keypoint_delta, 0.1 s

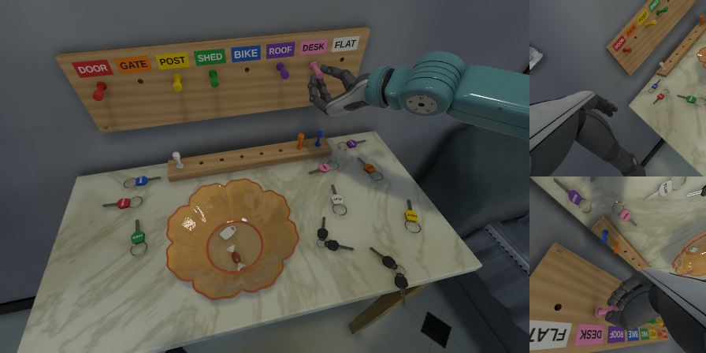R 120 267 513, -42 -12 90, -49 87 -11, 8, tips 15 33 125, 25 55 126, 6 57 126. L -466 262 178, 0 100 -1, 7 -1 -100, 96, tips 15 12 123, 21 -106 124, 4 -106 125. Base. Head -13 49. Camera 503, 0 75 66, 100 0 0

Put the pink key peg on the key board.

R500499502496508500504494502t500510497i499496499m501494497 L500500500 B500500500
